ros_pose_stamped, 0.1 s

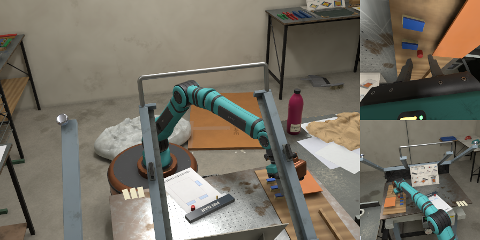R 1078 -94 60, 45 -5 -89, 11 99 0, 40. Base. Camera 1735 -1172 1090, -67 55 -49, 66 75 -6
pose: {position: {x: 1.0780, y: -0.0945, z: 0.0603}, orientation: {x: 0.054, y: 0.971, z: -0.014, w: 0.232}}
gripper: {position: 0.0404}
base: {forward: 0.0000, left: 0.0000, turn_left: 0.000}

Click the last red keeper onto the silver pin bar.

pose: {position: {x: 1.0913, y: -0.0963, z: 0.0336}, orientation: {x: 0.050, y: 0.971, z: -0.013, w: 0.232}}
base: {forward: 0.0000, left: -0.0001, turn_left: 0.000}
